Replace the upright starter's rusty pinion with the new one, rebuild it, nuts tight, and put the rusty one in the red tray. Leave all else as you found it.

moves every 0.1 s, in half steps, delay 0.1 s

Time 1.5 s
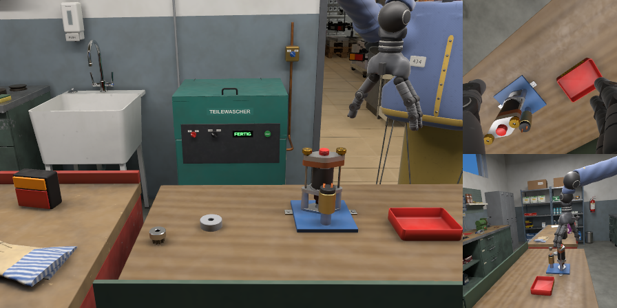C520 R604578530500600500573500432152t500408677i515590678m485590678e582464636

R503498501
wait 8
R503494501t500501500i500499500m500499500
R503480501500508500500t500509500i500491500m500491500
R502462499498516501500t500512500i500488500m500488500
R500442500498518501500t500511499i500489499m500489499
R498426501500518500500t500508499i500490499m500490499e523468506
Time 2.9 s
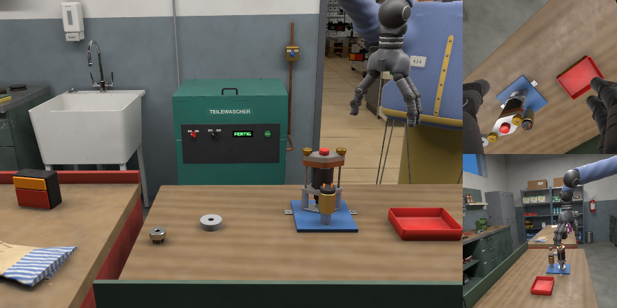C520 R604574530500600500569500428143t500416677i515582679m485582679e582463637

R499414498500518500500t500507500i500489500m500489500e546444508
R499410498501518502500t500506500i500495500m500495500e551444507
R499418498501518502500t500506500i500495500m500495500e538460506
R499434498500518500500t500507500i500496500m500496500e534468504
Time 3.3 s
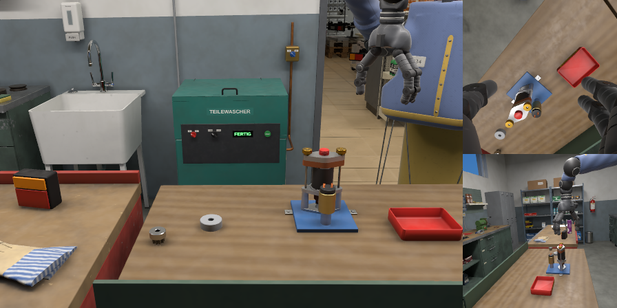C520 R603558530500600500559500419121t500426677i515570678m485570678e589453640

R497450499502518499500t500498500e536468503
R498462501500518500500t500499500e529478500
R503478501500512500500t500502500e512492497
Rt500503500i500497500m500497500
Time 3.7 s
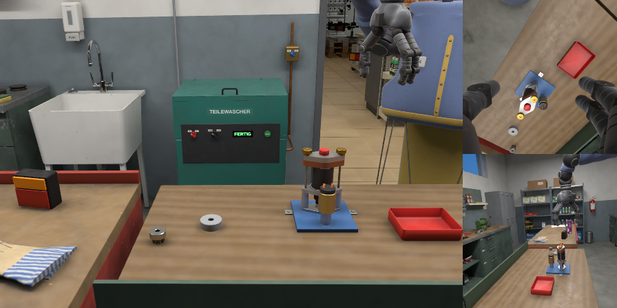C520 R602546529500600500548500412115t500428677i515566678m485566678e595446642

Rt500503500i500499500m500499500
Rt500502500i500498500m500498500
Ri500501500m500501500
hold
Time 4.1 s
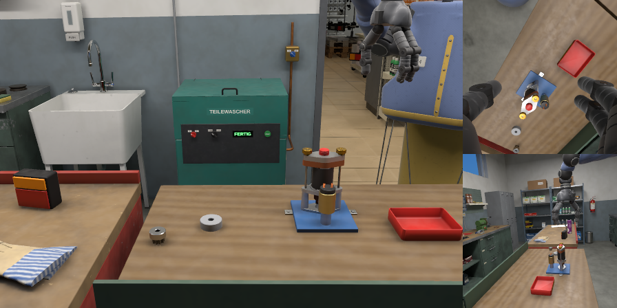C520 R602546529500600500546500411110t500432677i515565678m485565678e596446642

R506496501
R507494500
hold
hold
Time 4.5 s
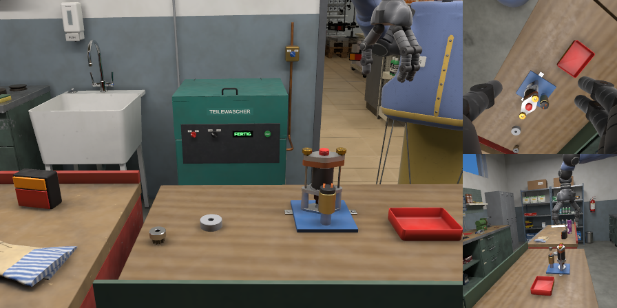C520 R602545530500600500546500411110t500433677i515565678m485565678e596445642

hold
B501500500
B505497501
B511494503
R500500500 B518490506
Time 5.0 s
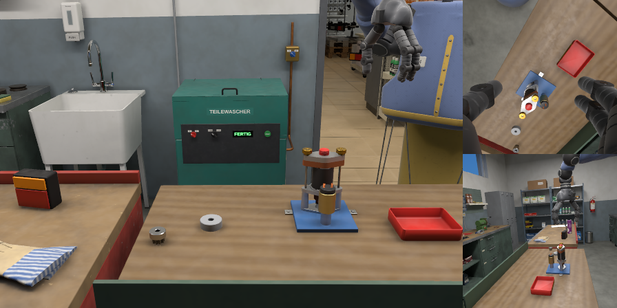C520 R602545529500600500546500411110t500433677i515565678m485565678e595445642

B525486508
B532482509
B537479510
B542476512
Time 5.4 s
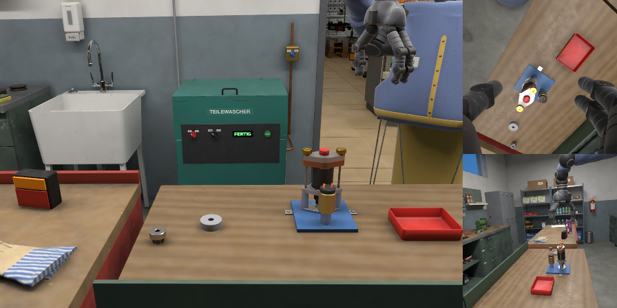C520 R596546524500600500548500412110t500433677i515565678m485565678e585446635

B546474514
B549474514
B551473515
B552472515
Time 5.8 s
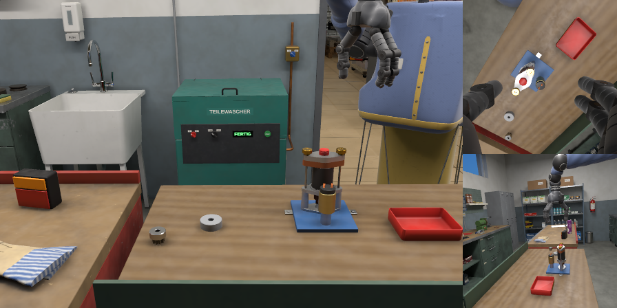C520 R581545512500600500552500414110t500433677i515565678m485565678e568446624

B551471515
B549473514
B546474513
B543476512
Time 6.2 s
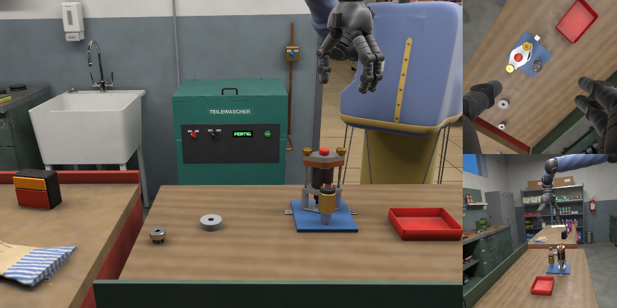C520 R566546498500600500555500417110t500433677i515565678m485565678e548445609

B538479511
B533482510
B527485508
B520489506
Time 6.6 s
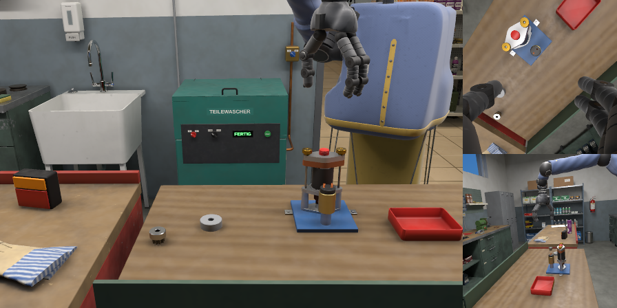C520 R556546488500600500558500418110t500433677i515565678m485565678e533445598

B512493503
hold
hold
hold
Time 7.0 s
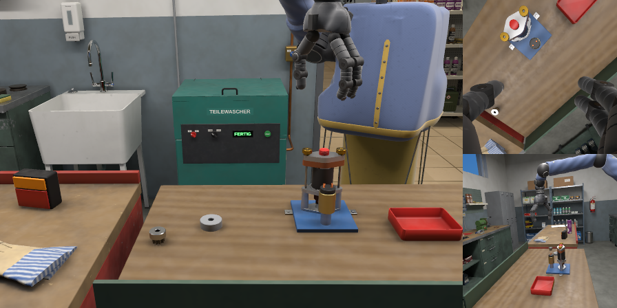C520 R551545483500600500559500419110t500433677i515565678m485565678e528445594

hold
hold
hold
hold
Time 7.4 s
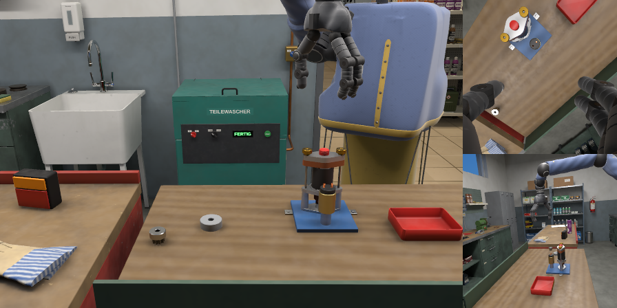C520 R551545483500600500559500419110t500433677i515565678m485565678e528445593

hold
R510506515500510500500t500504500i500496500m500496500
R513516530500522500500t500512500i500488500m500488500
R515530548500526500500i500488500m500488500
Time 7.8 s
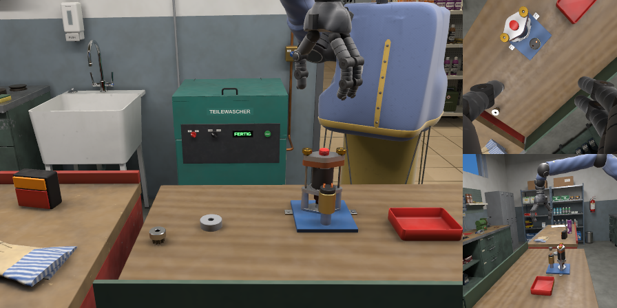C520 R551546484500600500557500418109t500433677i515565678m485565678e527446594

R520538559500526500500t500509500i500488500m500488500
R524548568500526500500t500505500i500488497m500488497e445522522
R528552573500526500500t500504500i500488493m500488493e446524524
R529556572500526500500t500505500i500488488m500488488e446530520
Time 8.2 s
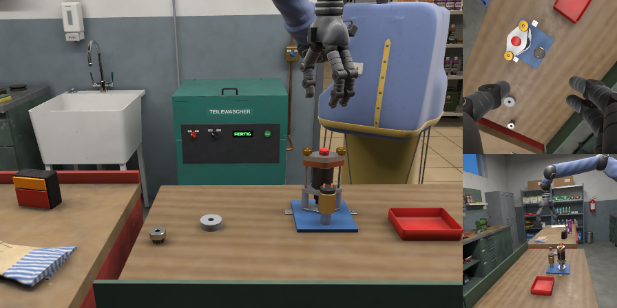C520 R554554495500600500540500408082t500445677i515550677m485550677e516449599

R527560569502526499500t500510494i500487485m500487485e447536514
R523564562502526499500t500512489i500489489m500489489e452538508
R521566556502526499500t500512486i500492494m500492494e456540503
R519562545502526499500t500512487i500498498m500498498
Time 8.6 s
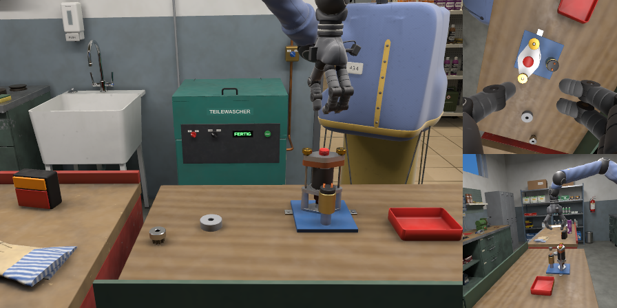C520 R559567509499600499522500402054t500456672i515533662m485533662e505455603

R515554533502526499500t500509492i500498500m500498500
R510542518500526500500t500507496i500498500m500498500
R506530508500524500500t500497505i500498499m500498499
R505516504500514500500t500493505i500499500m500499500
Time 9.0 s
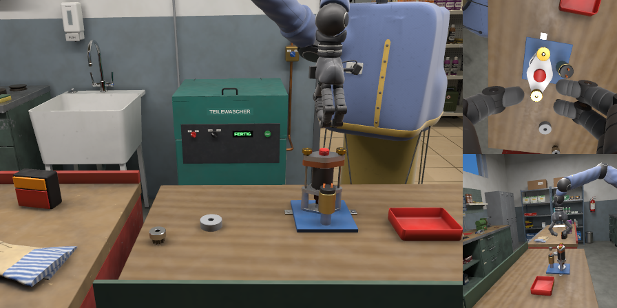C520 R561579517500600500503500400038t500468659i515529660m485529660e499462602

Rt500499499
R503498501t500503496
hold
Rt500503499
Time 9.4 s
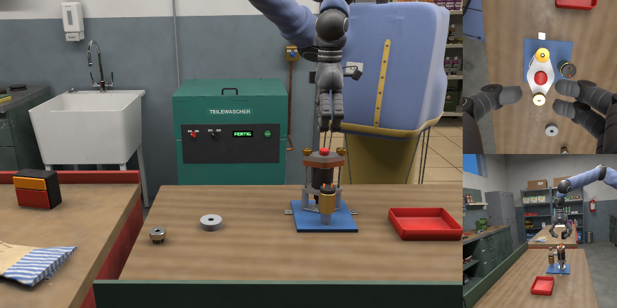C520 R562581517500600500496500400040t500466660i515529660m485529660e498464601

hold
Rt500502500
R503498501
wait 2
R502512499500502500500
R503528498e495518489
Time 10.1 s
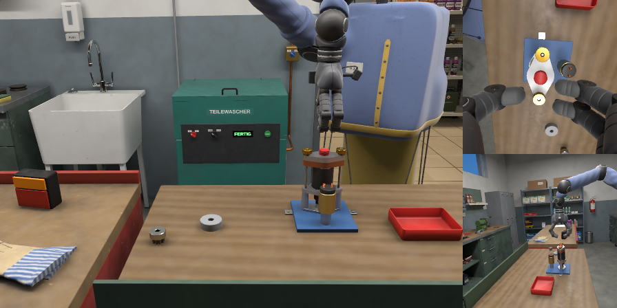C520 R561581517500600500496500400036t500469659i515529660m485529660e498464601

R504546499e493526483
R504552499e492532481
R503550501e490534482
R503544501e490530485
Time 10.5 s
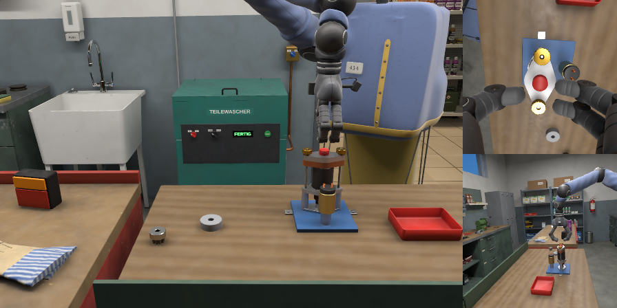C520 R561590517500600500495500400036t500470659i515529660m485529660e497469598

R503530501e492522488
R504522502e494518492
R504514502
R503510501
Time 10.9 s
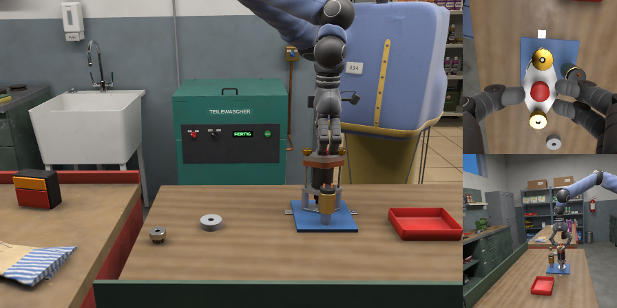C520 R561598517500600500496500400036t500470659i515529660m485529660e496473596

R502504499
hold
R503500501
hold
Rt500504500i500496500m500496500
Rt500505500i500495500m500495500
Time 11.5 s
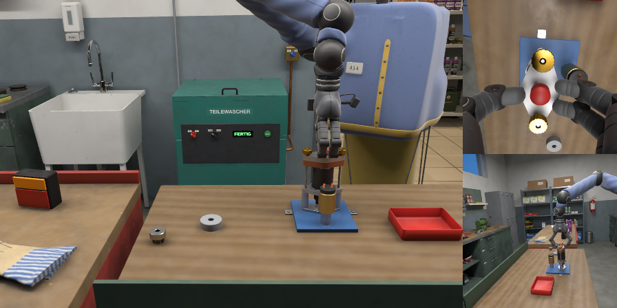C520 R561599517500600500496500400036t500470659i515528660m485528660e496474595

R503500501500498500500i500495500m500495500
Rt500503500i500495500m500495500
Rt500502500i500495500m500495500
Rt500503500i500495500m500495500
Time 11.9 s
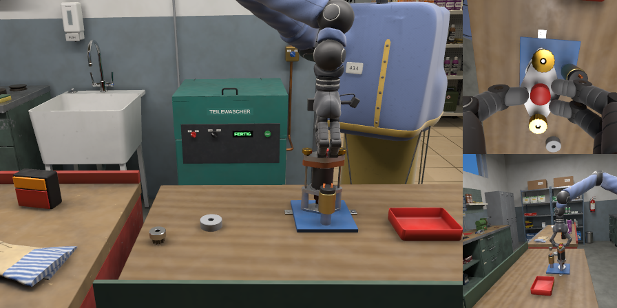C520 R561599517500600500496500400026t500474659i515523660m485523660e496474595

Rt500503500i500495500m500495500
Rt500504500i500495500m500495500
Rt500499500i500501500m500495500
Rt500498500i500501500m500499500
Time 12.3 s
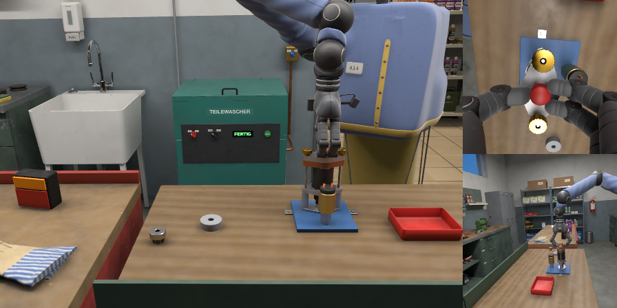C520 R561599517500600500496500400018t500477659i515518660m485517660e496474595

Rt500509495i500492496m500493496
Rt500520490i500484492m500487492
Rt500523487i500481490m500484490
R503490501t500521488m500483491
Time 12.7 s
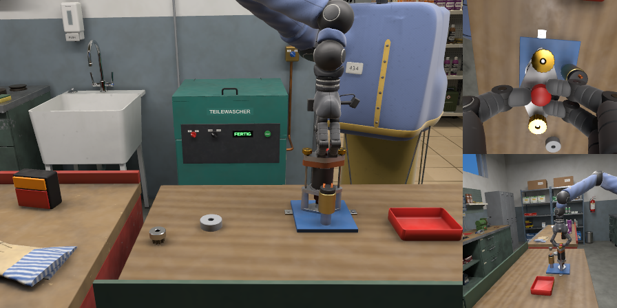C520 R561599517500600500496500400014t500479657i515517659m485515659e495474595

R504482499500502500500i500481490m500483491
R504478499t500521488
R503478501t500522487i500480489m500482490
R503472501
